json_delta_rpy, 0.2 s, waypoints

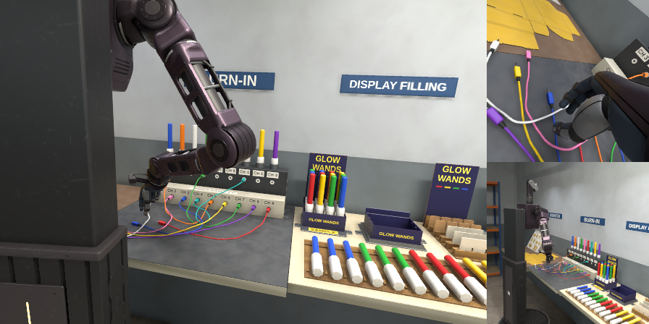R 237 -55 79, -3 13 -99, 86 51 5, 20, tips 13 23 104, 20 55 105, 5 55 105, -8 33 55, -18 33 50. Base. Camera -567 -368 421, 98 1 -20, 2 -100 5

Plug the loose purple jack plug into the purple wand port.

{"arm": {"position": {"x": -32.9, "y": 17.4, "z": -15.8}, "rotation": {"roll": 1.0, "pitch": 2.5, "yaw": -8.5}, "thumb": {"thumb_x": 0.0, "thumb_y": -0.2, "thumb_z": 0.0}, "index": {"index_x": 0.2, "index_y": 0.4, "index_z": -0.1}, "middle": {"middle_x": 0.0, "middle_y": -0.2, "middle_z": -0.1}, "ring": {"ring_x": 0.0, "ring_y": 0.0, "ring_z": 0.1}, "little": {"little_x": 0.1, "little_y": 0.0, "little_z": 0.1}}}
